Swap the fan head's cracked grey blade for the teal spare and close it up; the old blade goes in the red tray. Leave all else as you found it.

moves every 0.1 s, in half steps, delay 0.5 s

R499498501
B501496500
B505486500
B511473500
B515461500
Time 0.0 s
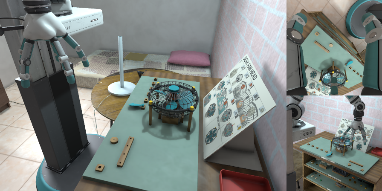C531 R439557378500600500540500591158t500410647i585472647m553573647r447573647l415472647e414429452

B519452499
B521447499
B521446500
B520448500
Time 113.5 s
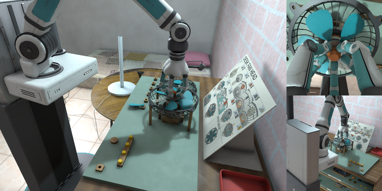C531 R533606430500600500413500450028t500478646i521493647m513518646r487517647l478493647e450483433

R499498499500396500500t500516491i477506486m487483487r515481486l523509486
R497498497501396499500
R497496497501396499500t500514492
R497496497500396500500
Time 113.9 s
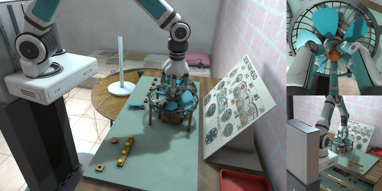C531 R533606430500600500437500422025t500479647i520494647m512517646r487516647l479492647e450483433

R497496500500396500500i477505486
R497496500500396500500
R497496497500396500500
R497496497500396500500
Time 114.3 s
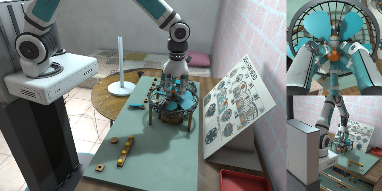C531 R533606430500600500511500401023t500480646i519495647m512516646r488515646l480493646e450483432

R497496497500396500500i477504486m487485488r515482486l521510487
R499496499500396500500
R499496499500396500500
R497496497500396500500
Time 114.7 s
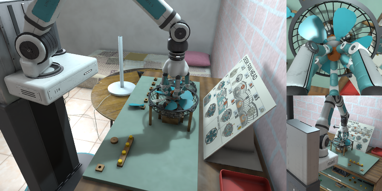C531 R533606430500600500585500447023t500480646i519495647m512516646r488515646l481493646e450483432

R497496497500396500500
R499496499500398500500
R499496499500398500500
R499496499500396500500
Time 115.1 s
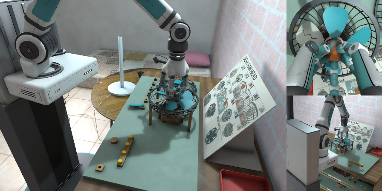C531 R533606431500600500599500514023t500480646i519495647m512516646r488516646l480493646e450483432

R499496499500396500500
R499496499499396499500i476503486m486485488
R499496499499396499500
R499496499500396500500
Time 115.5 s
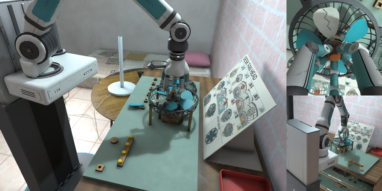C531 R533606431500600500560500580023t500480646i519495647m512516646r488516646l480493646e450483432

R499496499500396500500
R499496499500396500500
R499496499500404500500
R499496499500440500500
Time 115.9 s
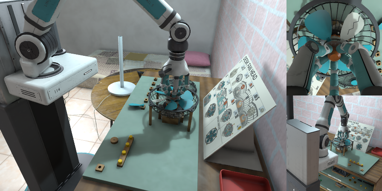C531 R533606430500600499485501599023t500480646i519494647m512516646r488516646l480493646e450483433

hold
hold
Rm485486488
Rt500511494i482503490m488489491r511486490l516507491
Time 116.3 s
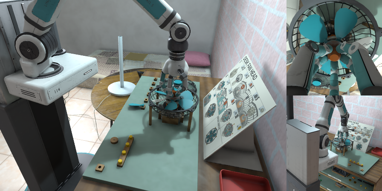C531 R533606430500600500420500560024t500480646i519494647m512516646r488516646l480493646e450483432

Rt500504498i493501497m496496497r504495497l506503497
R499496499500504500500t500499500i501500500m501500500r500500501l499500500
R497496500500506500500r499500500
R496498498501506499500t500499500m500500499
R496498498501506499500t500499500i500499500r500500499l500499500
R497498500500514500500t500497499i502499499m501502499r499502499l498499499
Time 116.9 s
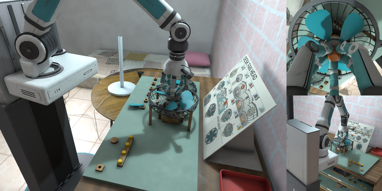C531 R533605430500600500415500553025t500480646i519495647m512517646r488517647l480493646e450483432

R497498500500550500500t500495499i504498499m502504500r498503499l496498499
R499498499500586500500t500497500
R497498497500600500500i503499500r498503500l498499500
R497498500500602500500i502499501
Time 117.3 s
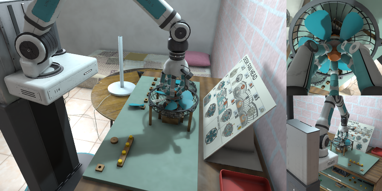C531 R533605430500600500418500557028t500478646i521494647m514517646r487518647l478493647e450483432

R497498500500604500500t500499501l500500501
R497498500500604500500m500500501
R497498500500604500500
R497498500500604500500
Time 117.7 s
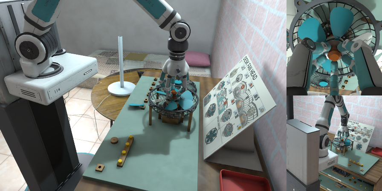C531 R533605430500600500459500591036t500474646i524492646m516521646r485521646l475491646e450483432

R497498497500604500500
R497498497500604500500
R497498500500602500500m500501500
R497498500500602500500
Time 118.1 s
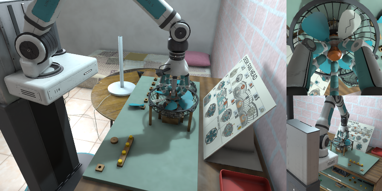C531 R533605430500600500537500593038t500473647i525492647m516521647r485522646l475491647e450483432

R497498500500604500500
R499498499500604500500
R499498499500604500500
R496498498500604500500
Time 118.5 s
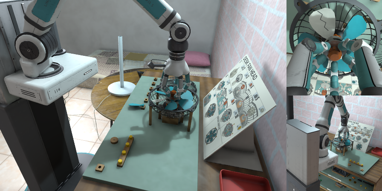C531 R533605430500600500592500539038t500473647i525492647m516521647r484522646l475491647e450483432

R496498498500604500500
R497498500500604497500
R499498499499602499500
R497496500500602500500
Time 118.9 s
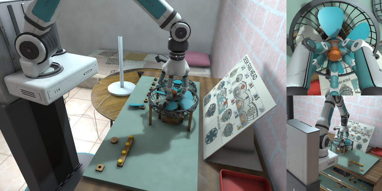C531 R533605430499600500592500461038t500473647i525492647m516522647r484522646l475491647e450483432

R497498500500604500500
R499498499500604500500
R499498499500604500500
R496498498499604499500
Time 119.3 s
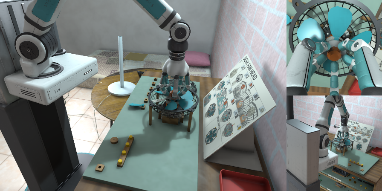C531 R533605430500600500537500407038t500473647i525492647m516522647r484522646l475491647e450483432

R496498498499604499500
R497498500501596499500
R499498499501558499500
R499498499500520500500
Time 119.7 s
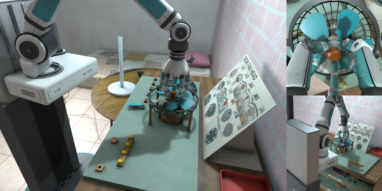C531 R533605430499600500460500409038t500473647i525492647m516522647r484522646l475491647e450483432

R497496500
hold
hold
hold
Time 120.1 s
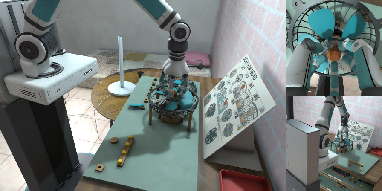C531 R533605430500600500413500452038t500473647i525492647m516522647r484522646l475491647e450483432

hold
R497500500
hold
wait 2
R497498497500498500500t500504500i496501500m498497500r501497501l504502500
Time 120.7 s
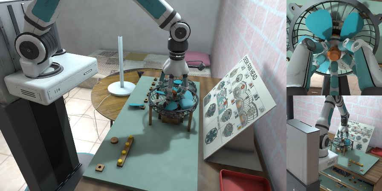C531 R533605430500600500412500453038t500473647i525492647m516522647r484522646l475491647e450483432

R497498497500496500500t500505500i494502500m497495500r502496501l505502500
R497498500500496500500t500505500m497495500r503496500l505502500
R497498500500496500500t500505500i494502500m496495500r504495500l506502500
R497498500500494500500t500501499i498500499m496495499r504495499l506502499
R497498500500484500500t500500499i499500499m496495499r501499499l501501499
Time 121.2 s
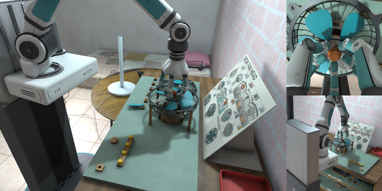C531 R533606430500600500412500452037t500474647i525492647m516522647r485522647l475491647e450483432

R497498500500450500500t500507497i490503495m495493496r506492495l509503495
R499498499501416499500t500514494i481506490m490486490r511486490l517506490
R499498499501400499500t500518491i475508485m487481485r515481486l523508486
R496498498500396500500i477507486l523508486
